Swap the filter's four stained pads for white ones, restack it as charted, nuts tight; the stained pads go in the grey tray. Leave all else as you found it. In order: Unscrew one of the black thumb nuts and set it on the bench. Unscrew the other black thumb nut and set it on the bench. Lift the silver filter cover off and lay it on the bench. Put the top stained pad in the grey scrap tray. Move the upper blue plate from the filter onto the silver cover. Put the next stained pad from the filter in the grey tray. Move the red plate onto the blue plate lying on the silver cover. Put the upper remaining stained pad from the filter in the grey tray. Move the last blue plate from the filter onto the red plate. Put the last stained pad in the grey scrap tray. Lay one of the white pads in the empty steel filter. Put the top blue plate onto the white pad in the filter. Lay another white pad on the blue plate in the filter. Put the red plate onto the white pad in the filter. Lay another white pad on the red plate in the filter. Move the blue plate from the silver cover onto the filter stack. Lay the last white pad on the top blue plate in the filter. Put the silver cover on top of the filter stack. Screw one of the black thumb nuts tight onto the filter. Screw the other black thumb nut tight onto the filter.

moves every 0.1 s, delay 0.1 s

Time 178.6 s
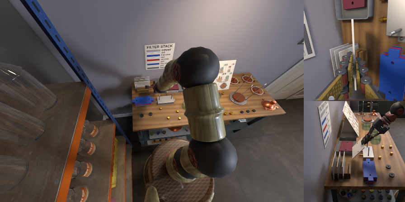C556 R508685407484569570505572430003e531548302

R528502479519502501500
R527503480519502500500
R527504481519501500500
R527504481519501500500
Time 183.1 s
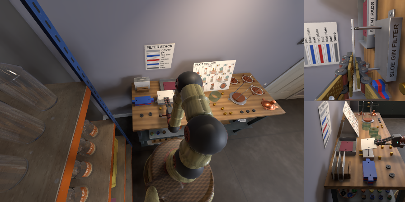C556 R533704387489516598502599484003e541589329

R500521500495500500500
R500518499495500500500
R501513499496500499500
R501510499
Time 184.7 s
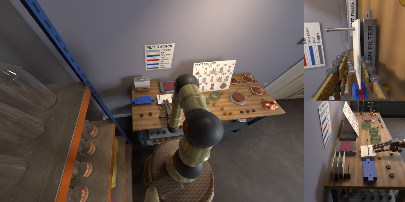C556 R533716386489524596503597476027e541595332

R503490477
R503480481
R502466490
R499458498499500500507
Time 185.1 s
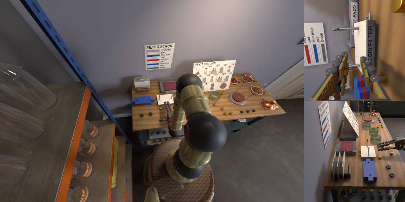C556 R534708378489525596503597476027e542588327

R490463504494499501500
R481474507488499501514
R476485508484499501500
R474492508482499501520
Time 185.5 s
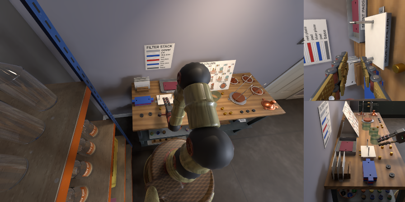C556 R527696381487539591502592461034e536565316

R475495508482499501500
R475496508482499500514
R475496508482498500500
R475497508482497500512
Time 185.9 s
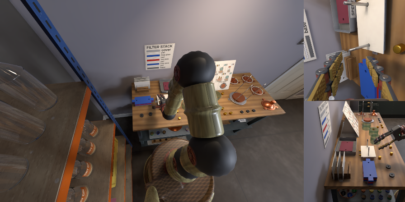C556 R515695385486562577503578438056e531551307

R476499508482497499500
R476500508481498499511
R476501508481498498500
R477501508483498498511
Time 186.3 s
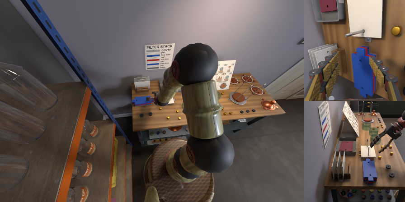C556 R504696389485581557507558419070e527545305

R483500505488499498500
R490499502492499499500
R493500500495499500500
R492498502495499500500
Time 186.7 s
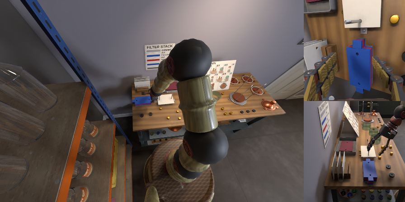C556 R499696391487589544509546411078e525545308

R491497503495499500500
R492498503495500499500
R493503502494500498508
R487505504490500496500
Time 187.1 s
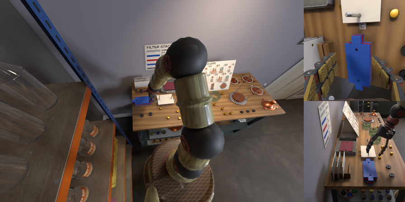C556 R495697393488592536510538408078e523546311

R479506506485500496515
R474506508483500495500
R475507509483500495520
R477509508485500495500
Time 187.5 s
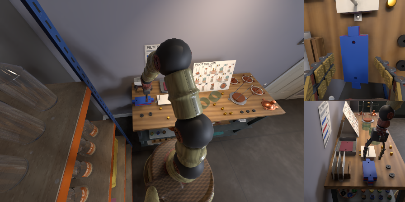C556 R484701396495599513512514402094e515553322

R482511506488500496500
R490514502493500497500
R497515500497500499500
R500509499
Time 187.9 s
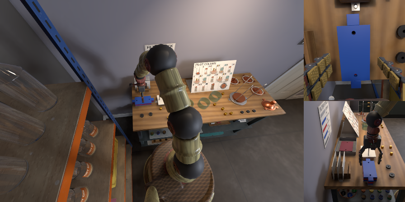C556 R479707397501600500512500401100e509561329

R501501500
hold
Re495498512
hold
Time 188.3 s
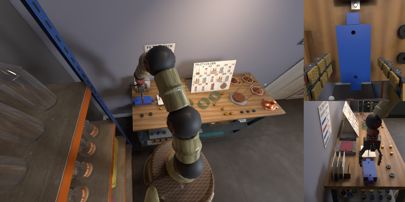C556 R479708397500600500512500401100e509562330

hold
R502499499
Re495498512
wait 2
R501507500500500500495
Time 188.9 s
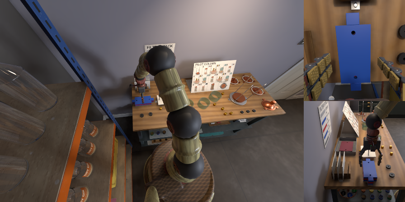C556 R479708397500600500512500401100e509562330

R501517499
R501521499
R501517500
R502508499
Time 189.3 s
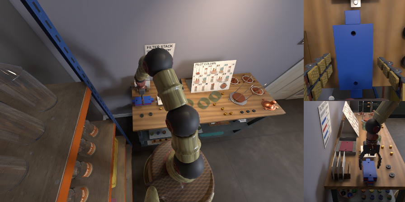C556 R479717397501600500512500401095e507567333

hold
hold
R501498499500500501480
hold
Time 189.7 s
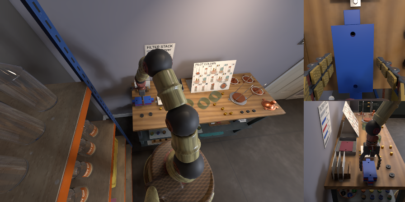C556 R479717397500600500512500401092e507567334

R501499500
hold
hold
hold
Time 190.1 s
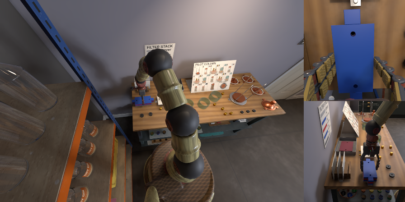C556 R479717397500600500512500401081e507567334

R501498500500500500492
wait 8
R501498499
hold
hold
R501488499
R501477499
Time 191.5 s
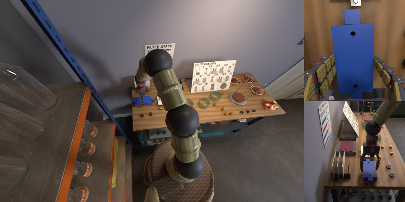C556 R479716397500600500512500401081e508566333

R501464499
R503458498
R509454500
R517457501
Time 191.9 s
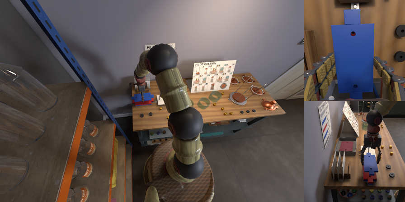C556 R480699397500600501512501401081e512557326

R531470503
R544486503
R551496504
R551498504
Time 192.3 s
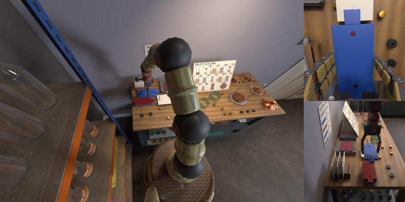C556 R497691399499600500512500401081e521551323

R550498503
R550498503
R551498504
R550498504
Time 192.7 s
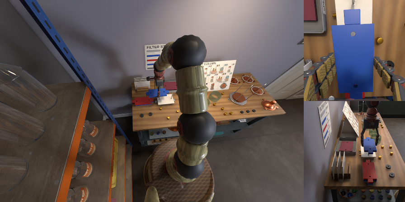C556 R519691401499600500512500401081e531550324

R544499503
R536502502
R520509500
R506513499
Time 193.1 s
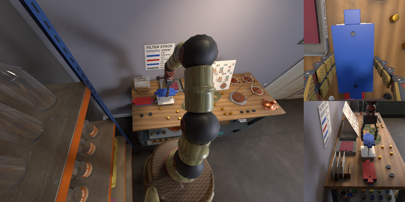C556 R533693402499600500512500401081e537551325

R499509499
hold
hold
hold
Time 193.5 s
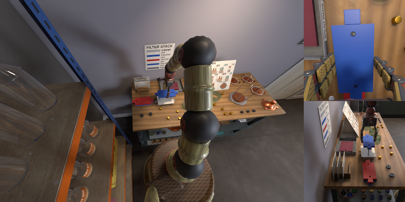C556 R534696402500600500512500401081e538553326

hold
hold
R499499499
hold
R499498498
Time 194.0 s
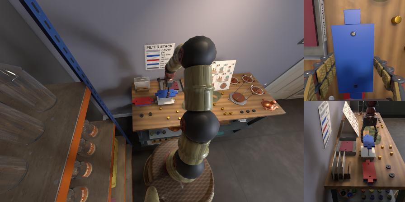C556 R533696402500600500512500401081e537553327

hold
hold
hold
R500499499
R500500499
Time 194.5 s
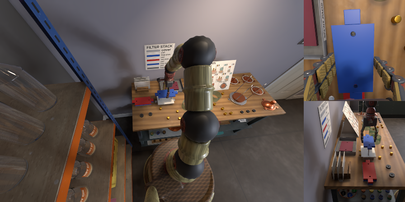C556 R533696402500600500512500401081e537553327

R500502499
R500503499
R500503499
R500502499
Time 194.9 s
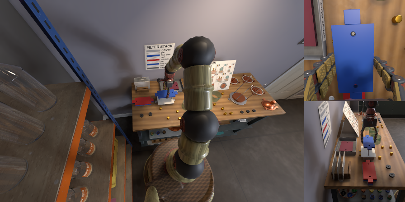C556 R533698402500600500512500401081e537554328

R500501499
hold
hold
hold
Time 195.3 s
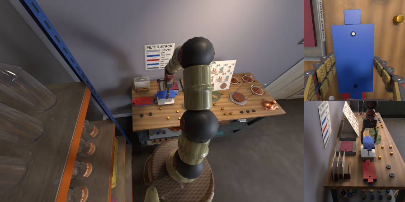C556 R533699402500600500512500401081e537554328

R500507499
R500517499
R500525499
R500526499
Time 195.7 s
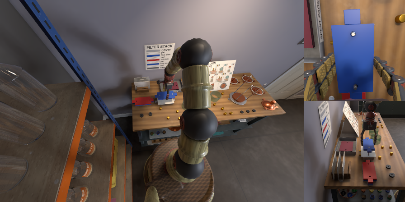C556 R533706402500600500512500401081e537558332

R500522499
R500516499
R500512499
R500510499500500500514
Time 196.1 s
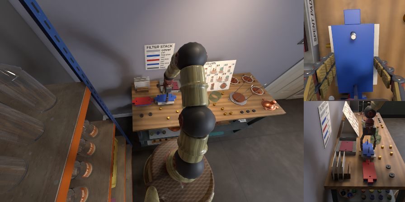C556 R533715402500600500512500401081e537563336

R500506499
hold
hold
hold
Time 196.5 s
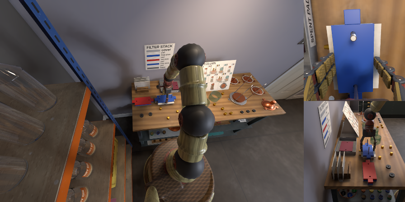C556 R533717402500600500512500401089e537564337

hold
hold
hold
R500487498
R500475498
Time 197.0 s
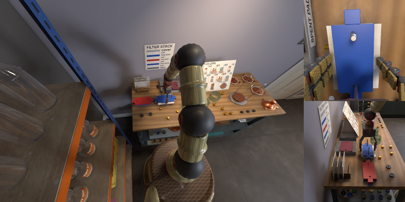C556 R533717402500600500512500401096e537563336

R500463499
R500456498
R499449500
R496450502500500500488
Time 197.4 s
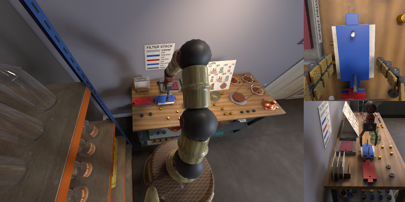C556 R533700402500600500512500401096e537553327

R481466510
R464484520499500500476
R455496526
R453498528500500500465
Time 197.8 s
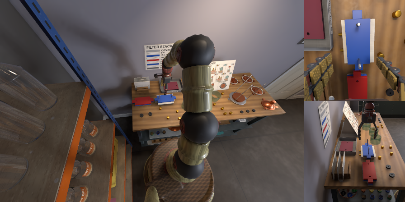C556 R523688409500600500512500401093e531553329

R454497526
R455496524501500500466
R456496525
R456498526500500501471
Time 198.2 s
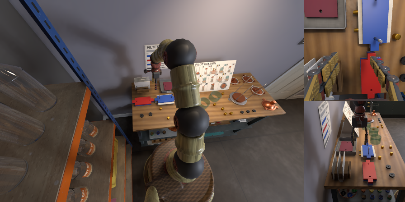C556 R503688420501600500512500401060e522561335

R456498527
R456498526501500501480
R458497523
R463497520501500501493
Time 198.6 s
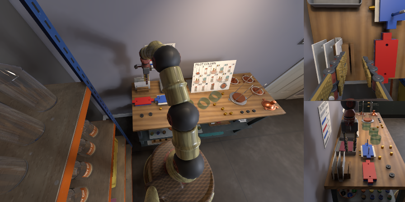C556 R484687431501600499512499401027e512571342

R473497516
R482498511
R492498505
R499498501
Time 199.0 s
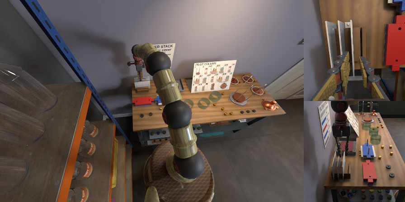C556 R473687438500600500512500401022e508578345

hold
hold
hold
hold
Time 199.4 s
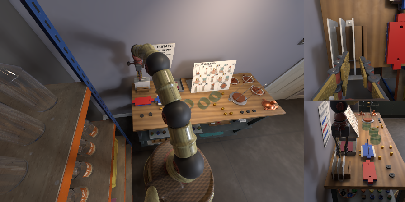C556 R472687438500600500512500401022e508578345

hold
R503498499
hold
hold
hold
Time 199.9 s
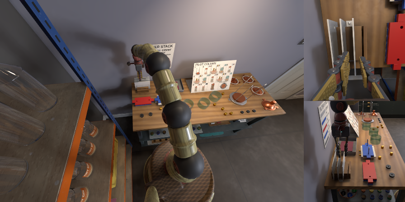C556 R473687438500600500512500401022e508578345

R504507499500500500496
R506515500500500500495
R506519500
R504518500
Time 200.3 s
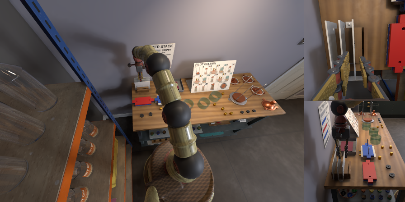C556 R474693438500600500512500401018e508580347

R503517499
R502514499
R501506499
hold
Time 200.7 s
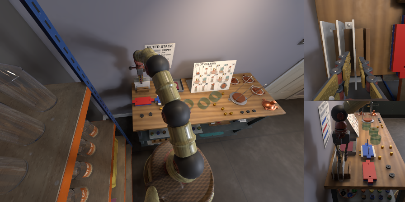C556 R474699438500600500512500401017e508583348

R501498499
R502499499500500500483
hold
R501498499
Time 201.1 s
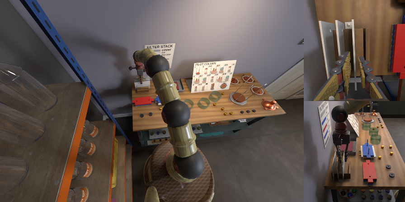C556 R474699438500600500512500401017e508583348

hold
hold
hold
hold
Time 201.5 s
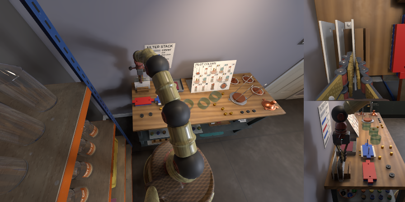C556 R474699438500600500512500401004e508583348

hold
hold
hold
R502487499
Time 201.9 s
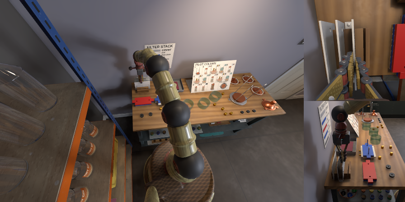C556 R474699438500600500512500401003e508583348

R502476499
R502465498501500500500
R504464496502500501500
R512474490507500503500
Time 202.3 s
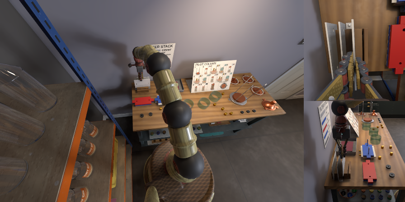C556 R475687438499600502512502401003e509576344

R520488483512499504500
R525496478516499505500
R526498477517500505500
R526501477517500505500
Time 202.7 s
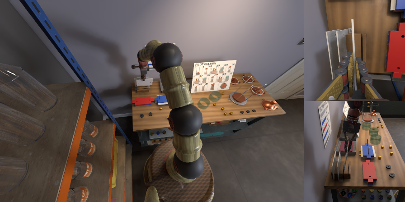C556 R484684430492597524512525404003e517558330

R526502478518500504500
R526502478518501504500
R525501477517501504500
R524501478517500504500
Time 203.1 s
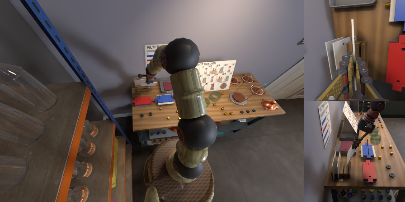C556 R495686421486586549509550414003e524549317

R523502480516501502500
R525503481516501502500
R527503480517501502500
R526503477518501502500
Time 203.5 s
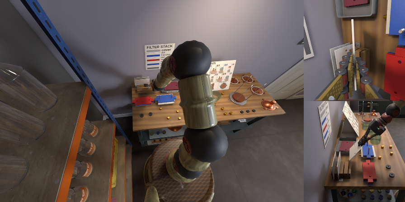C556 R505687412484571569506570429003e529549310

R527503477519502502500
R526504478519502501500
R526505479519502501500
R526506479519502501500
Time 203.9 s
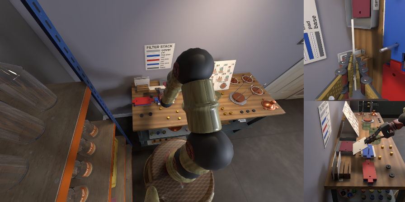C556 R516689403484549586502587451003e532555313

R526506478519501500500
R526506478519502500500
R526506478519502500500
R524508480518502500500
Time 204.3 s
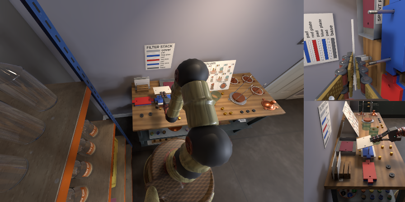C556 R527692393486523596501597477003e537572322

R521509483516502500500
R515513488511502500500
R508517493
R502513498502501500500
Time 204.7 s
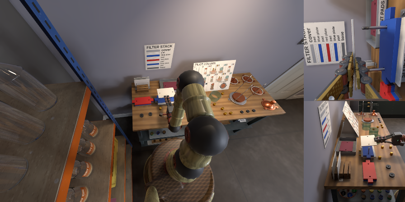C556 R533698387488507599501600493003e542589329

R500505499
R500500499
hold
hold
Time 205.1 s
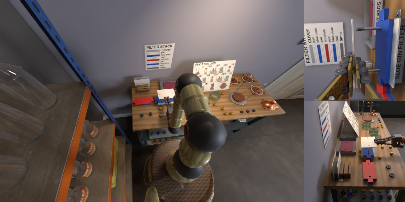C556 R533700387489507599501600493003e542591329

hold
hold
R499499500
hold
R500498499
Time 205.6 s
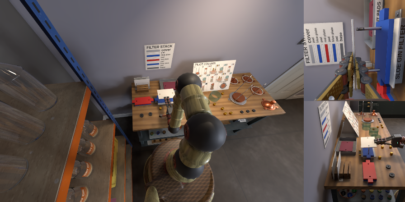C556 R533700387489507599501600493003e541591330

hold
hold
R500499499
R500500499
R500502498
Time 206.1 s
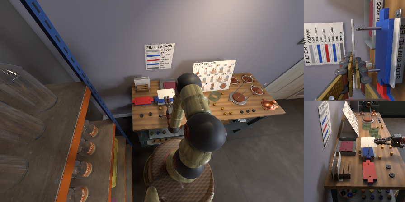C556 R533700387489507599501600493003e541592330

R500503498
R500503499
R501503499
R501503499
